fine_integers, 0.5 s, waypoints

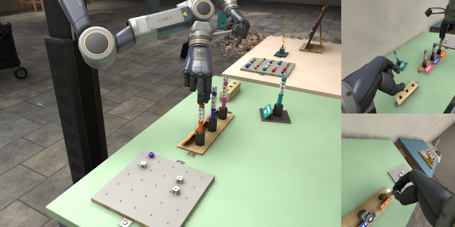R 523 -111 148, 0 0 -100, 44 -90 0, 3, tips 10 38 123, 24 52 125, 6 58 125, -10 43 56, -22 42 51. L 451 303 205, 1 -41 -91, -93 33 -15, 18, tips 15 -23 124, 15 -71 126, 6 -43 74, -10 -40 66, -21 -39 59. Base. Camera 824 -792 487, -45 76 -47, 86 51 0
52274,-11093,14752,30570,7116,68,281,1033,3754,12330,2382,5230,12468,610,5840,12520,-999,4307,5585,-2171,4164,5093,45097,30250,20453,16208,-23579,5134,1847,1516,-2337,12417,1529,-7051,12560,635,-4317,7413,-980,-4001,6620,-2107,-3880,5947,0,0,0

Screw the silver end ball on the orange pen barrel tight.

52260,-11175,14811,30572,7129,59,1140,1005,3265,12360,2405,5721,12481,653,6214,12557,-1011,4335,5566,-2100,4080,5160,45091,30243,20457,16212,-23583,5128,1809,1506,-2299,12412,1490,-6993,12479,627,-4327,7435,-986,-3997,6593,-2082,-3883,5953,8,-1,0
